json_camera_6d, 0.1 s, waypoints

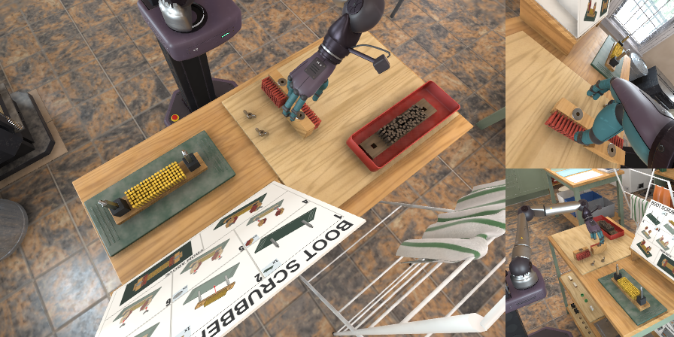R 135 -167 645, -1 32 95, -78 59 -21, 75, tips 15 1 124, 24 92 126, 6 92 125, -10 41 66, -21 39 59. Base. Camera 660, 1 -32 -95
{"arm": {"position": [0.135, -0.167, 0.645], "rotation": [0.623, 0.743, -0.246, -0.782, 0.586, -0.212], "gripper": 0.075, "thumb": [0.015, 0.001, 0.124], "index": [0.024, 0.092, 0.126], "middle": [0.006, 0.092, 0.125], "ring": [-0.010, 0.041, 0.066], "little": [-0.021, 0.039, 0.059]}, "base": [0.000, 0.000, 0.000]}

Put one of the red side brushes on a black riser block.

{"arm": {"position": [0.146, -0.168, 0.655], "rotation": [0.580, 0.774, -0.253, -0.814, 0.545, -0.198], "gripper": 0.075, "thumb": [0.015, 0.001, 0.124], "index": [0.024, 0.092, 0.126], "middle": [0.006, 0.092, 0.125], "ring": [-0.010, 0.041, 0.065], "little": [-0.021, 0.039, 0.059]}, "base": [0.000, -0.001, 0.000]}
